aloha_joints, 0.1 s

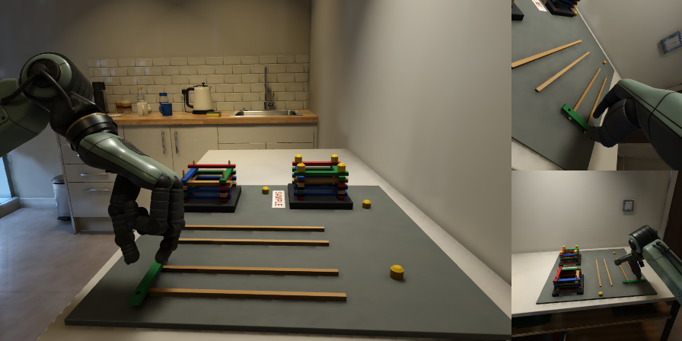R joints -21 -10 130 -30 -90 12, 461 31 63, -2 -32 -95, 100 -10 1, 10, tips 19 36 148, 21 77 150, 8 52 89, -13 49 79. Torso joints 690. Base. Camera 605 -366 284, 2 96 -26, 100 -3 -2
[-0.363, -0.175, 2.273, -0.527, -1.578, 0.203, 0.09, 0.019, 0.036, 0.148, 0.021, 0.077, 0.150, 0.008, 0.052, 0.089, -0.013, 0.049, 0.079, 0.690, 0.000, 0.000, 0.000]

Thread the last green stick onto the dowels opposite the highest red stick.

[-0.363, -0.183, 2.258, -0.527, -1.556, 0.215, 0.09, 0.019, 0.036, 0.148, 0.021, 0.077, 0.150, 0.008, 0.052, 0.090, -0.013, 0.049, 0.079, 0.690, 0.000, 0.000, 0.000]
